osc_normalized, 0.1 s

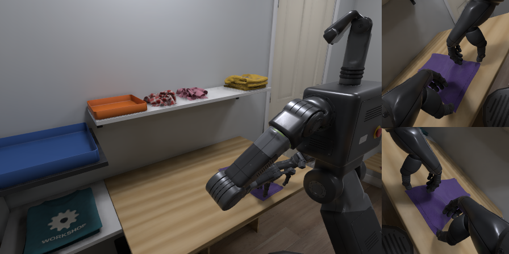R 222 -10 817, 5 8 -100, 89 45 8, 43, tips 15 18 124, 21 76 126, 4 76 125, -13 77 121, -28 79 109. L 219 113 815, 5 -8 -100, -89 46 -8, 44, tips 15 -17 124, 21 -76 125, 4 -76 125, -12 -77 122, -28 -79 109. Base. Camera -360 841 1493, 81 -47 -35, -52 -85 -5

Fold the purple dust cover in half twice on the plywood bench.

[-0.012, 0.001, -0.017, 0.000, 0.000, 0.000, 0.10, 0.000, 0.000, 0.000, 0.000, 0.000, 0.000, 0.000, 0.000, 0.000, 0.000, 0.000, 0.000, 0.000, 0.000, 0.000, -0.022, 0.002, -0.017, 0.000, 0.000, 0.000, 0.09, 0.000, 0.000, 0.000, 0.000, 0.000, 0.000, 0.000, 0.000, 0.000, 0.000, 0.000, 0.000, 0.000, 0.000, 0.000, 0.000, 0.000, 0.000]
